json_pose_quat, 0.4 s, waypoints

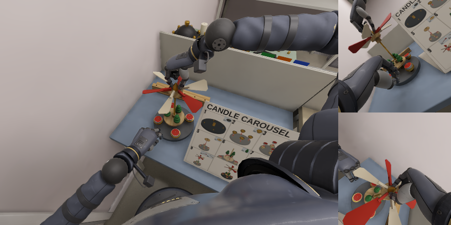R 467 -188 1040, 0 0 -100, 69 73 0, 7, tips 15 30 124, 15 62 126, 6 43 74, -10 40 66, -21 39 59. L 369 -72 856, 30 -40 -87, -52 69 -50, 4, tips 15 -37 125, 23 -56 126, 6 -56 125, -10 -40 66, -21 -39 60. Base. Head -21 55. Camera 117 -26 1419, 53 -21 -82, -36 -93 0
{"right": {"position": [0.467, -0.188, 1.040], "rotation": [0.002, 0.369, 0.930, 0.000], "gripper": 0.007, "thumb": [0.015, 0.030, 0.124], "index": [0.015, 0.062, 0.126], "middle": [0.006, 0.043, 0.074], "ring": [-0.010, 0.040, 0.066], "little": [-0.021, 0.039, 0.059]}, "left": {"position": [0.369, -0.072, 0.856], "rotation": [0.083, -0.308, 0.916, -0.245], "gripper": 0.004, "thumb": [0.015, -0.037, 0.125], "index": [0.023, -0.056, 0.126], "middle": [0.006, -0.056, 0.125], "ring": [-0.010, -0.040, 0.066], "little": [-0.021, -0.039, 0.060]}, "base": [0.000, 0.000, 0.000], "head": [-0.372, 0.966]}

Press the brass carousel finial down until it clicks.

{"right": {"position": [0.466, -0.188, 1.042], "gripper": 0.000, "thumb": [0.016, 0.037, 0.123], "index": [0.016, 0.055, 0.124], "middle": [0.006, 0.043, 0.069], "ring": [-0.010, 0.040, 0.061], "little": [-0.021, 0.040, 0.055]}, "left": {"middle": [0.007, -0.057, 0.126]}, "head": [-0.369, 0.966]}
